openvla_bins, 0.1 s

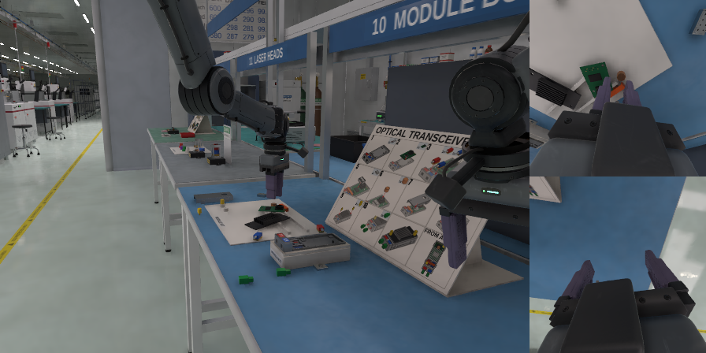R 275 105 444, 23 92 33, 62 12 -77, 94. L 29 51 1172, -1 98 21, 53 -17 83, 26. Base. Camera 341, 0 -98 -21

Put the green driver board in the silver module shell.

128 128 128 128 128 128 255 127 128 130 127 153 133 71 128 128 128
